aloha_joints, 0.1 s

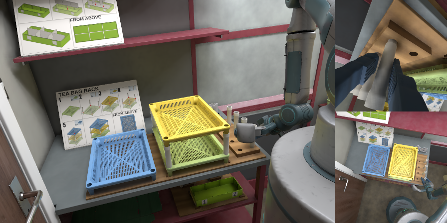R joints 40 65 130 -36 -56 -12, 459 -204 74, 71 4 -71, -6 100 0, 24. Torso joints 409. Base. Camera -104 452 612, 81 -41 -42, -49 -87 -10
[0.704, 1.128, 2.265, -0.627, -0.983, -0.207, 0.27, 0.409, 0.000, 0.000, 0.000]

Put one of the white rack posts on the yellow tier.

[0.705, 1.128, 2.264, -0.628, -0.981, -0.206, 0.00, 0.409, 0.000, 0.000, 0.000]
